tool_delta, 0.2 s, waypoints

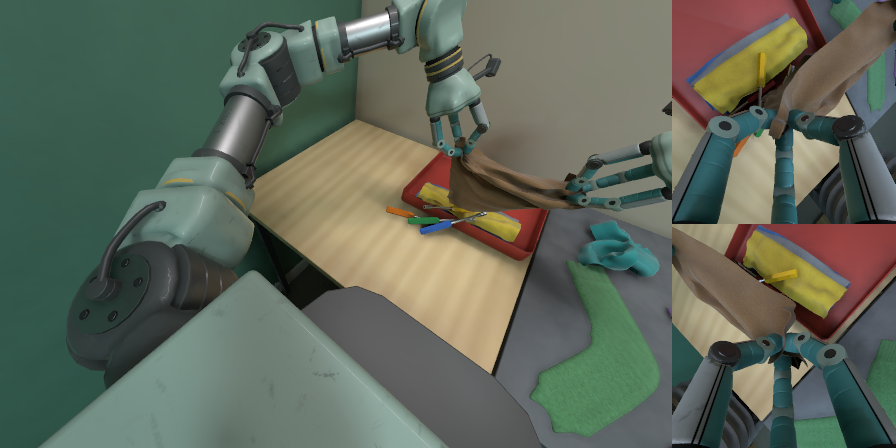R 424 266 294, -31 85 43, 71 51 -49, 0, tips 0 -9 146, 6 1 147, -9 3 148. L 265 266 426, 47 85 -23, 61 -50 -61, 3, tips 0 11 144, 9 -4 143, -8 -4 143. Base. Camera 482, 0 77 64, 100 0 0

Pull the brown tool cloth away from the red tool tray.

R470504493500494504524t500520488i472486477m530485476 L471508499500495497501t500485491i480511486m519510487 B500500500
